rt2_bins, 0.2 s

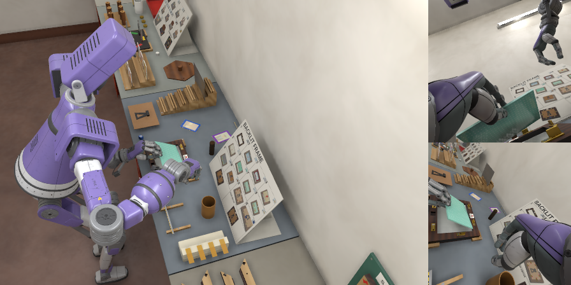R 402 -251 183, 6 6 -100, 70 71 9, 16, tips 15 32 125, 21 62 126, 4 62 125, -13 63 121. L 335 -19 90, 91 -26 -32, -33 -1 -94, 0, tips 17 -39 124, 24 -53 125, 4 -51 125, -12 -50 121. Base. Camera 150 -1142 1388, 25 63 -73, 95 -32 4

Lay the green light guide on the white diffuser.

0 128 128 128 128 128 128 213 128 128 128 128 128 128 128 128 128 128 128 128 126 128 117 130 123 127 254 128 128 128 128 128 128 128 128 128 128 128 128 128 128 128
